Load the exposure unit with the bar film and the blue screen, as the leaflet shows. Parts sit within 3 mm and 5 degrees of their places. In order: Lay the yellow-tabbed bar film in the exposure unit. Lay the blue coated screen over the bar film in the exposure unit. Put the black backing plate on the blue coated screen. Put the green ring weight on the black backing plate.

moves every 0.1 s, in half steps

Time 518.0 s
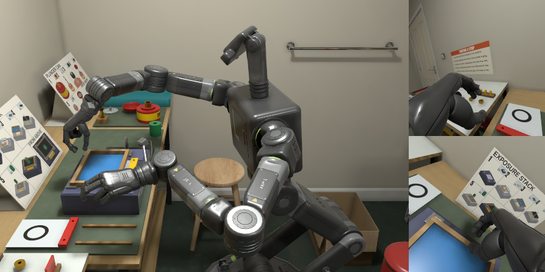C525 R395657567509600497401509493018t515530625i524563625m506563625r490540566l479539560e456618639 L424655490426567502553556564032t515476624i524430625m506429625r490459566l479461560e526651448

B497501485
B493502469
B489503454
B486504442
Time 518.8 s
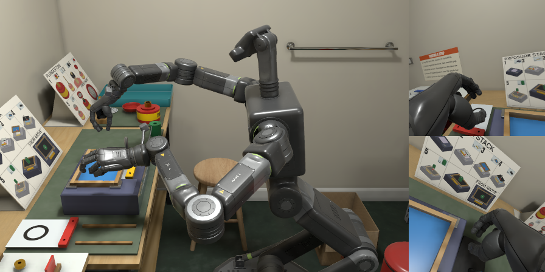C525 R409657612507600494403508522018t515530625i524563625m506563625r490540566l479539560e487618664 L415655530429567523568556546032t515476624i524430625m506429625r490459566l479461560e501651461

B486504440
B489503451
B492502465
B496501482
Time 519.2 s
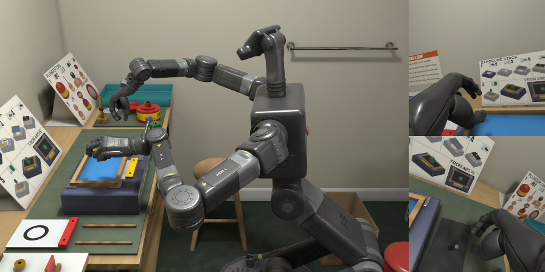C525 R421657634506600493407508536018t515530625i524563625m506563625r490540566l479539560e506618673 L415655552434567533575556535032t515476624i524430625m506429625r490459566l479461560e489651470

hold
hold
hold
hold
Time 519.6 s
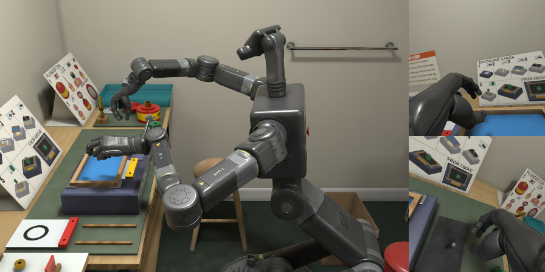C525 R421658635507600493407509537018t515530625i524563625m506563625r490540566l479539560e507618674 L414655553434567534575556535032t515476624i524430625m506429625r490459566l479461560e488651471

hold
hold
hold
L502498498t500502500i500498500m500499500
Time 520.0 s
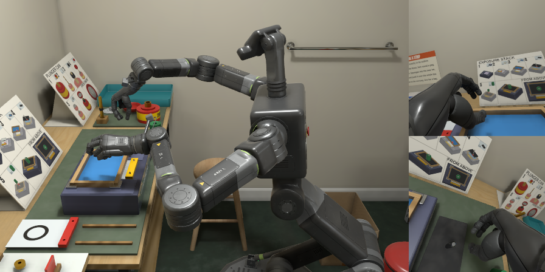C525 R422657635506600493407508537018t515530625i524563625m506563625r490540566l479539560e507618674 L415655553434567534575556535032t515477624i524430625m506429625r490459566l479461560e489651471

R506500501497506505500t500494500i500506500m500506500 L501498480501506496500t500508500i500493500m500493500
R512504500493512509500t500490500i500510500m500510500 L500496456505512491500t500513500i500487500m500488500
R518508499490518516500 L500496425508520485500t500516500i500484500m500484500
R522510497486522518500 L501496407511524480500t500512500i500488500m500488500
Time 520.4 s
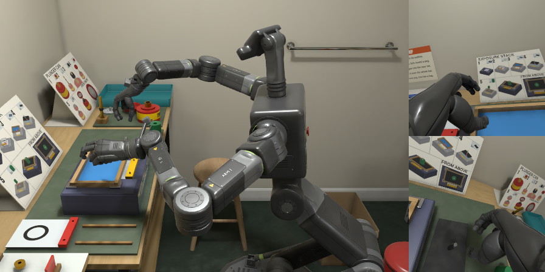C525 R423659634498599488411504545036t515521625i524573625m507573625r490540566l479539560e509619677 L414655543443571542582549529062t515491624i524414625m506415625r490459566l479461560e496648462

R524512499485526520500 L499496393513528478500
R522512499483526521500 L499496395513528478500
R520512501484524518500 L497494404512526482500
R518510499486520516500 L499496417510524484500
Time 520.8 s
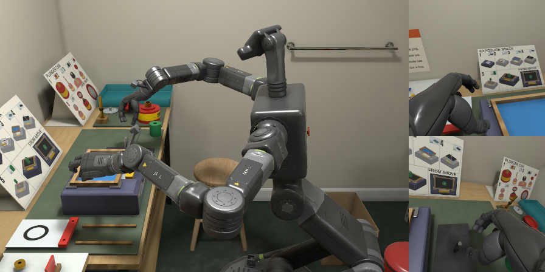C525 R427661634482596479420497559038t515521625i524573625m507573625r490540566l479539560e513623683 L414655523462573557592535516070t515496624i524411625m506411625r490459566l479461560e513639449

R516510500488518516500 L498496426510522484500
R516510500488520516500 L498496426508520485500
R518510499488520516500 L498496430508518485500
R520510499486522518500e507512509 L502496439508518487500
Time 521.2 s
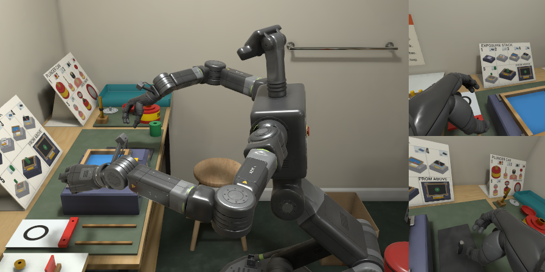C525 R429663633468591475429494570038t515521625i524573625m507573625r490540566l479539560e516627687 L414655508478573565597524506070t515496624i524411625m506411625r490459566l479461560e519636446

R522514499486524518500 L502496453507516489500
R522514499485526520500 L502496471503510494500
R522514499485526520500
R524514499483526521500
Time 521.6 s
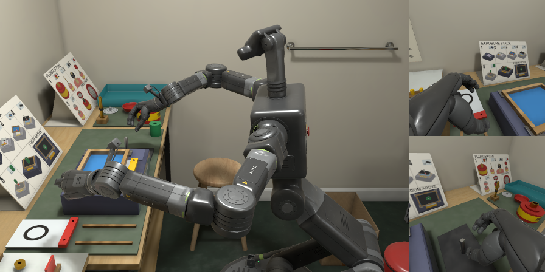C525 R433666632450583473444493582038t515521625i524573625m507573625r490540566l479539560e517631689 L414655503485572568598520500070t515496624i524411625m506411625r490459566l479461560e519636446

R524514497483526521500
R524516497485528520500
R522516495485528522500
R522516495485526520500e493526491
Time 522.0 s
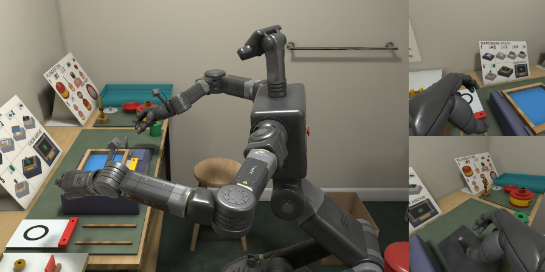C525 R436669631434571476462496592038t515521625i524573625m507573625r490540566l479539560e517637688 L414655503485572568598520500070t515496624i524411625m506411625r490459566l479461560e519636446

R520516497485524520500e492524489
R518510498488520516500
R514508498491514511500
R508504499495508507500
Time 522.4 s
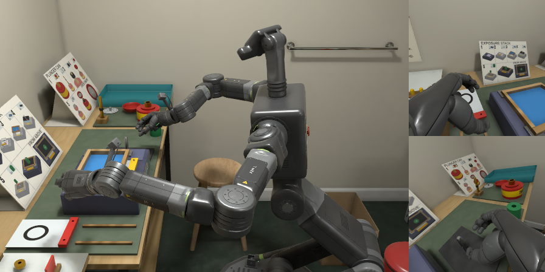C525 R439671631424562479474500596038t515521625i524573625m507573625r490540566l479539560e516642686 L414655503485572568598520500070t515496624i524411625m506411625r490459566l479461560e519636446

hold
hold
R500500502
R486510498
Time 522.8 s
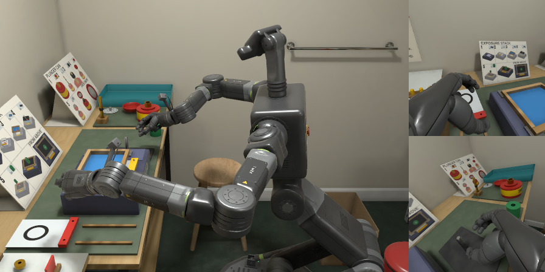C525 R439672631423561480474500597038t515521625i524573625m507573625r490540566l479539560e515643686 L414655503485572568598520500070t515496624i524411625m506411625r490459566l479461560e519636446

R471524494e487524480
R460534489e486540476
R456536490e488550469
R462530489e490548471
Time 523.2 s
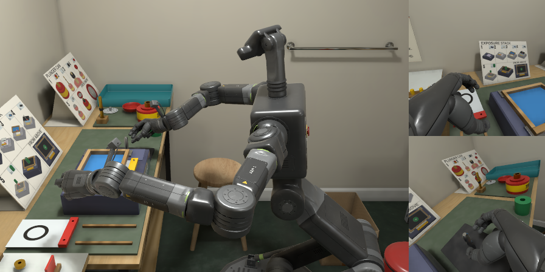C525 R430679629424562480474500597038t515521625i524573625m507573625r490540566l479539560e513649682 L414655503485572568598520500070t515496624i524411625m506411625r490459566l479461560e519636446

R471524492
R477520495
R479514497
R488510498
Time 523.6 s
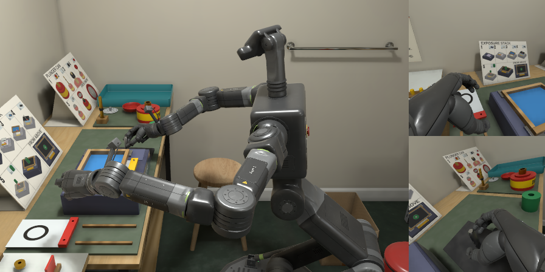C525 R425683627424561480474500597038t515521625i524573625m507573625r490540566l479539560e511654678 L414655503485572568598520500070t515496624i524411625m506411625r490459566l479461560e519636446

hold
hold
hold
Rt500511501i498495501m497495502
Ri499495501m497494501
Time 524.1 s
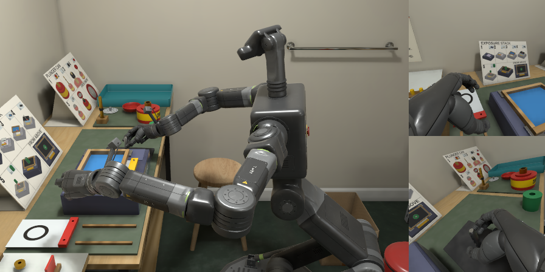C525 R425683627424561480474500597030t515526625i523571626m505571627r490540566l479539560e511654677 L414655503485572568598520500070t515496624i524411625m506411625r490459566l479461560e519636446

Rt501513500i499495501m498493500
Rt502515498i499494500m500491498
Ri499493499m500492498
Ri499492499m500492498
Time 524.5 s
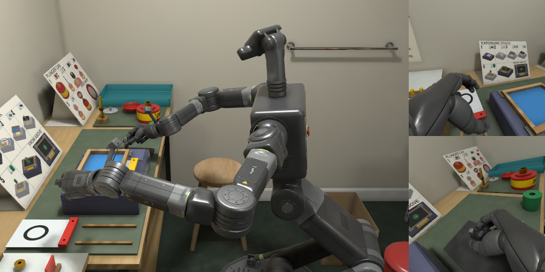C525 R425683627424561480474500597011t517538625i522564626m504564626r490540566l479539560e511654677 L414655503485572568598520500070t515496624i524411625m506411625r490459566l479461560e519636446

Rt501510497i500492499m500492498
Rt500512496i500492498m500491497
Rt500514496i500492498
Rt499516495i499493498m501492497
Rt499517494m501493497
Rt498518494
hold
R502488502
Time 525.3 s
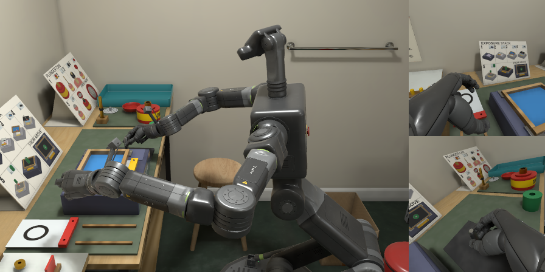C525 R425683627424561480474500597009t516538625i522562627m503562626r490540566l479539560e511654677 L414655503485572568598520500070t515496624i524411625m506411625r490459566l479461560e519636446

R502470502
R500454502
R502450502
R504464501
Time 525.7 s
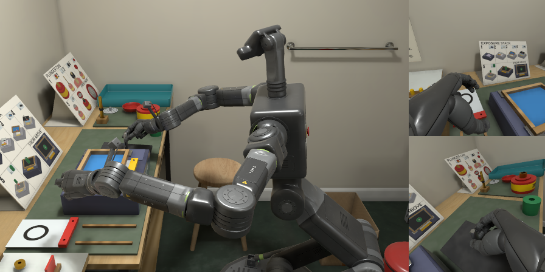C525 R424677627424561480474500597008t514539625i522562627m503562626r490540566l479539560e511652677 L414655503485572568598520500070t515496624i524411625m506411625r490459566l479461560e519636446

R504480501
R502492502
hold
hold
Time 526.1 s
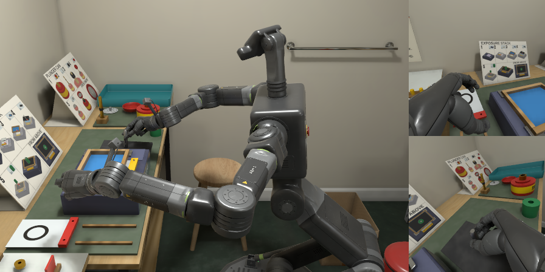C525 R425675627424561480474500597008t514539625i522562627m503563626r490540566l479539560e510651678 L414655503485572568598520500070t515496624i524411625m506411625r490459566l479461560e519636446

R502472502e494482499
R502446500e492468499
R502420498500498500500e492458499
R501414492500492500500e494458501
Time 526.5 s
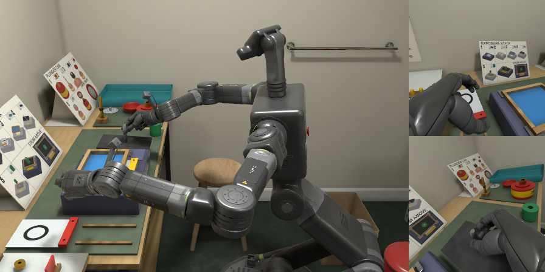C525 R424666627424561479474500597008t514539625i522562627m503563626r490540566l479539560e509646678 L414655503485572568598520500070t515496624i524411625m506411625r490459566l479461560e519636446

R497428478500480500500e497466505
R493454467500470500500e501480508
R492472459500462500500e505488509
R492478457498462502500e505492509
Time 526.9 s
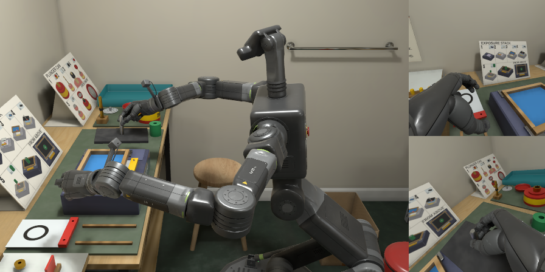C525 R423656620429562466457500590008t514539625i522562627m503563626r490540566l479539560e509641679 L414655503485572568598520500070t515496624i524411625m506411625r490459566l479461560e519636446

R492482457498460502500e505494507
R490484457500460500500e503496504
R488482457500460500500e500494500
R490484455500460500500e498494498
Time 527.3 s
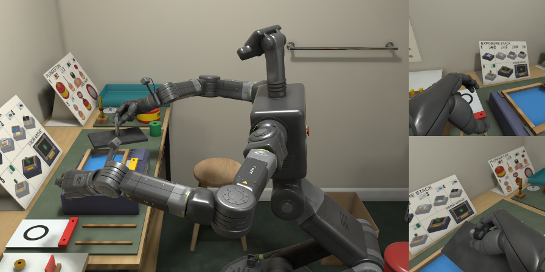C525 R421653610441562448434500575008t514539625i522562627m503563626r490540566l479539560e510640680 L414655503485572568598520500070t515496624i524411625m506411625r490459566l479461560e519636446

R490484455498460500500e497494496
R490484455498460500500e495492493
R490486455500462502500e492492489
R492490455500462502500e488492486
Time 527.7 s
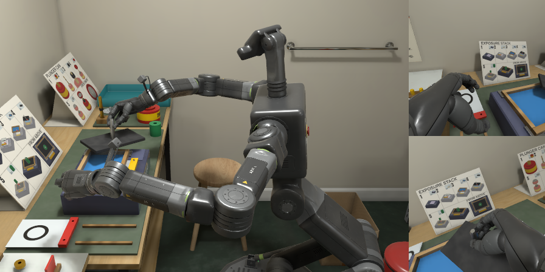C525 R419651600458562433416500554008t514539625i522562627m503563626r490540566l479539560e509638679 L414655503485572568598520500070t515496624i524411625m506411625r490459566l479461560e519636446

R490492455500462500500e488492484
R488494455500460500500e485492478
R489494453498460500500e482494472
R490496455498462500500e479496467
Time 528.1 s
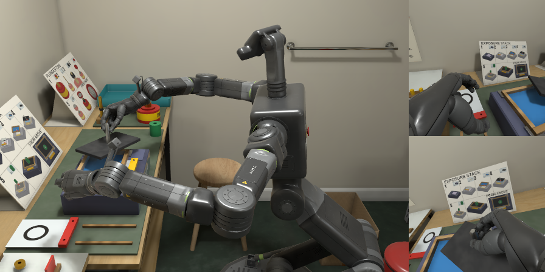C525 R416650590478562424404501528008t514539625i522562627m503563626r490540566l479539560e506637675 L414655503485572568598520500070t515496624i524411625m506411625r490459566l479461560e519636446

R490496455500462500500
R487494453500462502500
R487494451500460502500
R487496451500460502500
